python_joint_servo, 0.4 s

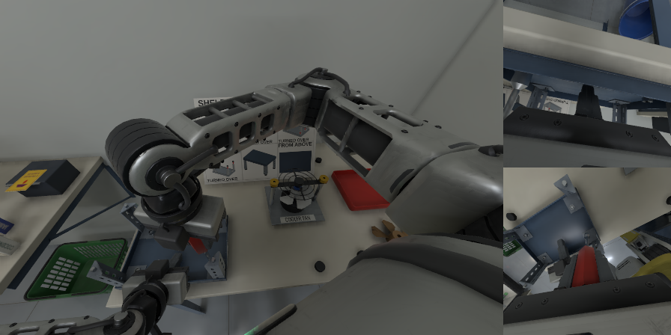R joints 86 14 -85 124 -91 95 145, 266 1 179, 0 0 -100, -59 -81 0, 29. L joints 63 39 -123 134 -10 -77 100, 318 82 18, 67 -27 -70, 37 93 0, 0. Torso joints 484. Base. Head -26 46. Camera 112 -35 499, 63 -30 -72, -44 -90 0
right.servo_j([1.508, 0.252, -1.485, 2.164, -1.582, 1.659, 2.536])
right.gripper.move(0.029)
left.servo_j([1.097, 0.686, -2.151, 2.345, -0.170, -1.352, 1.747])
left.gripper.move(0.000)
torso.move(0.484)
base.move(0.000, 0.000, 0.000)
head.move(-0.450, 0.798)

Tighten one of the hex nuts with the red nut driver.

right.servo_j([1.509, 0.249, -1.485, 2.162, -1.582, 1.659, 2.546])
right.gripper.move(0.046)
left.servo_j([1.096, 0.685, -2.152, 2.336, -0.161, -1.345, 1.747])
head.move(-0.452, 0.796)
